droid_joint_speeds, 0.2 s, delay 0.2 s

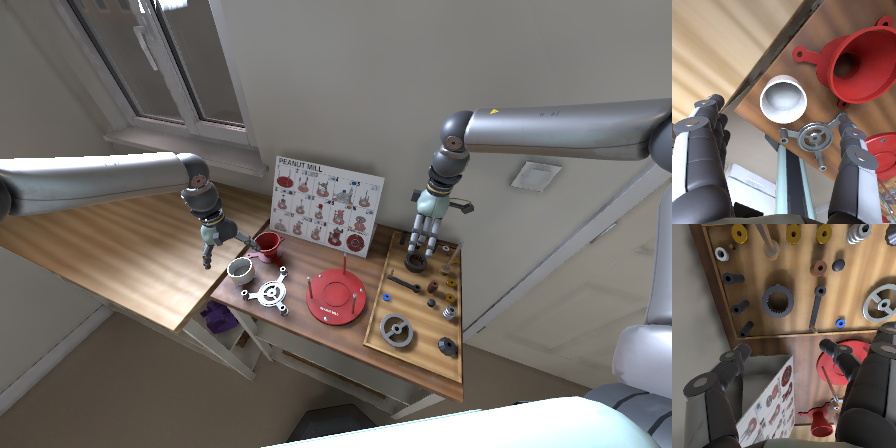R joints 119 44 -131 94 -68 19 -16, 565 -328 199, 0 1 -100, -89 46 0, 81, tips 0 -49 145, 23 101 131, 0 49 147, -23 101 130. L joints 105 32 -126 82 -63 17 -119, 607 259 123, 0 -1 -100, 18 -98 1, 126, tips 0 76 145, 23 -74 147, 0 -74 147, -23 -74 147. Torso joints 825. Base. Camera 138 -10 693, 70 -9 -71, -13 -99 0

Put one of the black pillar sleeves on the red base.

[-0.26, -0.15, 0.09, -0.43, 0.03, 0.01, -0.44, 0.49, 0.000, 0.017, -0.005, 0.000, 0.000, 0.000, 0.000, -0.015, 0.000, 0.000, 0.000, 0.000, -0.02, -0.02, -0.01, -0.03, 0.01, 0.01, -0.01, 0.00, 0.000, 0.000, 0.000, 0.000, 0.000, 0.000, 0.000, 0.000, 0.000, 0.000, 0.000, 0.000, 0.006, 0.000, 0.000, 0.00]
